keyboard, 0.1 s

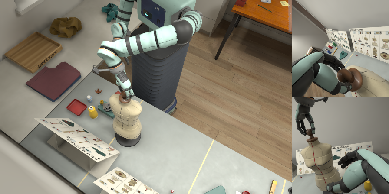R -92 861 737, 54 56 -63, -76 0 -66, 50, tips 13 8 105, 17 71 105, 3 70 105. L -66 780 507, 0 100 0, -70 0 72, 34, tips 12 -16 104, 20 -63 106, 5 -62 105. Base. Camera 1263, 3 85 53, 100 -3 0

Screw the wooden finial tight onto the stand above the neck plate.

L> d1 r1 x9
